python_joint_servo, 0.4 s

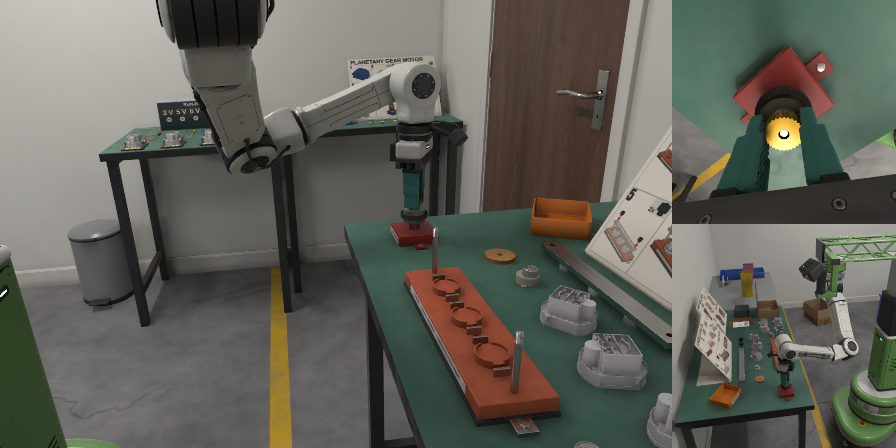R joints -99 50 74 101 -51 -109 -140, 640 319 84, 0 0 -100, -48 -88 0, 29. Torso joints 453. Base. Camera 408 -632 411, 7 93 -36, 99 -9 -4
arm.servo_j([-1.728, 0.878, 1.297, 1.758, -0.895, -1.899, -2.451])
arm.gripper.move(0.029)
torso.move(0.453)
base.move(0.000, 0.000, 0.000)

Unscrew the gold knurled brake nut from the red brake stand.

arm.servo_j([-1.731, 0.881, 1.304, 1.759, -0.899, -1.896, -2.426])
arm.gripper.move(0.040)
